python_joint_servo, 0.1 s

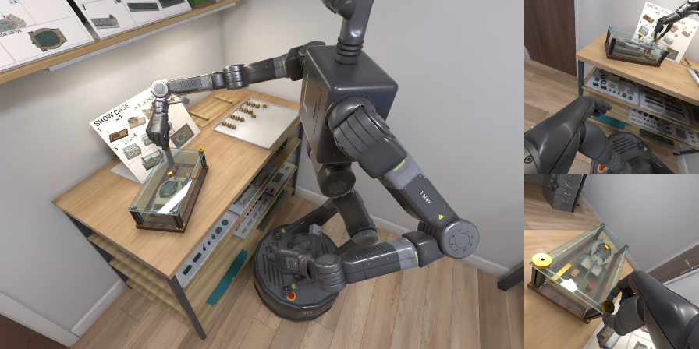R joints 65 28 -58 44 99 -73 -75, 595 -209 127, 3 4 -100, 19 98 4, 11, tips 12 28 124, 18 63 125, 7 45 69, -10 41 62, -22 41 55. L joints -51 27 27 123 86 -63 -6, 153 258 54, -21 -72 -66, -97 9 21, 96, tips 15 12 123, 21 -106 124, 4 -106 125, -13 -107 122, -28 -104 102. Torso joints 395. Base. Camera 286 685 804, -8 -71 -70, -99 10 1
right.servo_j([1.141, 0.485, -1.016, 0.768, 1.722, -1.282, -1.312])
right.gripper.move(0.011)
right.move_thumb(0.012, 0.028, 0.124)
right.move_index(0.018, 0.063, 0.125)
right.move_middle(0.007, 0.045, 0.069)
right.move_ring(-0.010, 0.041, 0.062)
right.move_little(-0.022, 0.041, 0.055)
left.servo_j([-0.883, 0.463, 0.468, 2.145, 1.510, -1.098, -0.103])
left.gripper.move(0.096)
left.move_thumb(0.015, 0.012, 0.123)
left.move_index(0.021, -0.106, 0.124)
left.move_middle(0.004, -0.106, 0.125)
left.move_ring(-0.013, -0.107, 0.122)
left.move_little(-0.028, -0.104, 0.102)
torso.move(0.395)
base.move(0.000, 0.000, 0.000)

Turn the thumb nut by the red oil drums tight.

right.servo_j([1.141, 0.486, -1.016, 0.770, 1.722, -1.282, -1.310])
right.gripper.move(0.000)
right.move_thumb(0.014, 0.027, 0.124)
right.move_index(0.015, 0.064, 0.125)
right.move_little(-0.021, 0.041, 0.055)
